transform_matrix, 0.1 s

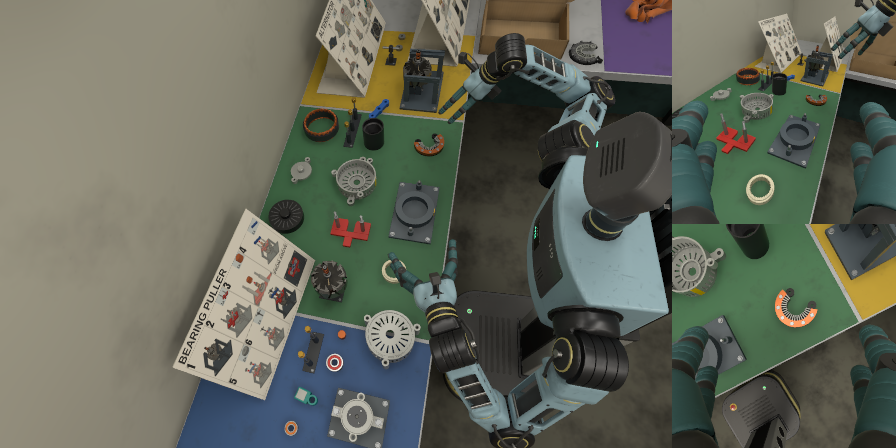R 294 -466 264, 40 -16 -90, -53 -84 -9, 112, tips 19 -66 131, 19 66 131, -19 66 131, -19 -66 131. L 369 49 330, 28 -93 -24, -95 -30 5, 112, tips 19 66 131, 19 -66 131, -19 -66 131, -19 66 131. Base. Camera 395 428 1198, 18 -45 -88, -98 -16 -12
right matrix: 0.746 -0.529 0.404 0.294 -0.514 -0.844 -0.157 -0.466 0.424 -0.091 -0.901 0.264; gripper: 0.112; thumb: 0.019 -0.066 0.131; index: 0.019 0.066 0.131; middle: -0.019 0.066 0.131; ring: -0.019 -0.066 0.131
left matrix: 0.121 -0.951 0.285 0.369 -0.213 -0.305 -0.928 0.049 0.970 0.051 -0.239 0.330; gripper: 0.112; thumb: 0.019 0.066 0.131; index: 0.019 -0.066 0.131; middle: -0.019 -0.066 0.131; ring: -0.019 0.066 0.131
base: 0.000 0.000 0.000

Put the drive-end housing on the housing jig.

right matrix: 0.746 -0.529 0.404 0.294 -0.513 -0.844 -0.157 -0.467 0.424 -0.090 -0.901 0.264
left matrix: 0.120 -0.951 0.285 0.368 -0.212 -0.305 -0.928 0.048 0.970 0.051 -0.239 0.331
base: -0.010 -0.054 0.058
